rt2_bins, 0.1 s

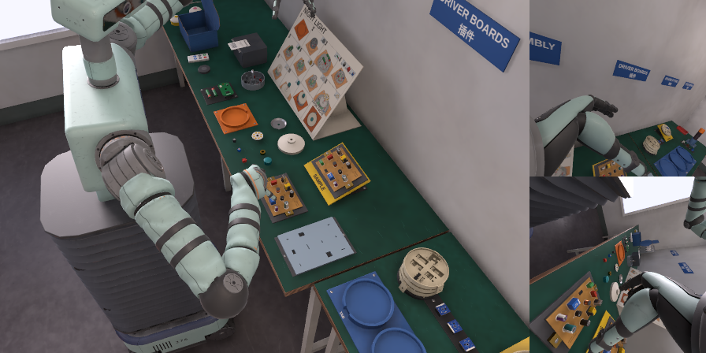R 376 -140 123, 56 6 -83, -4 100 5, 61, tips 13 -11 103, 13 89 104, 5 37 62. L 521 78 495, -9 -89 -44, -100 10 1, 81, tips 13 10 103, 18 -89 104, 3 -89 105. Base. Camera 142 -865 1056, 19 62 -76, 95 -31 -1

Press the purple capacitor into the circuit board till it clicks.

0 126 132 128 127 126 113 63 128 128 128 128 128 128 128 128 128 128 128 128 128 128 128 0 128 128 128 128 128 128 128 128 128 128 128 128
